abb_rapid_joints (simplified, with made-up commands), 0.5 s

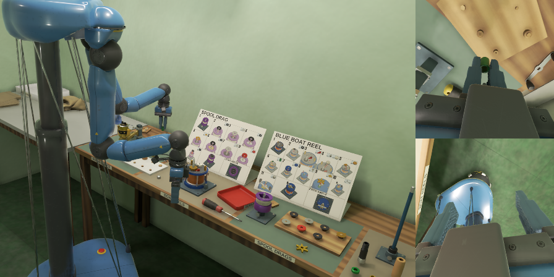R joints 35 -9 121 0 -112 -14, 316 -383 130, 0 0 -100, -36 -93 0, 94. L joints 26 15 89 0 -103 38, 482 416 109, 1 0 -100, 90 -44 1, 15. Torso joints 749. Base. Camera -90 -1574 862, 37 85 -36, 93 -37 8
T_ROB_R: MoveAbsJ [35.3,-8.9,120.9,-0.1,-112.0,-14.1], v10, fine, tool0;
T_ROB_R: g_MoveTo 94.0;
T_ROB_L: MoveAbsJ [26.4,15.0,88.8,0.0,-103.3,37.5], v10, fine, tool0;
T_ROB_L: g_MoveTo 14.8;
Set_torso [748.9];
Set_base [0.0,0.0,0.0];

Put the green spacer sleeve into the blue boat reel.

T_ROB_L: MoveAbsJ [21.8,12.4,100.4,0.0,-109.4,38.4], v150, fine, tool0;
T_ROB_L: g_MoveTo 0.0;
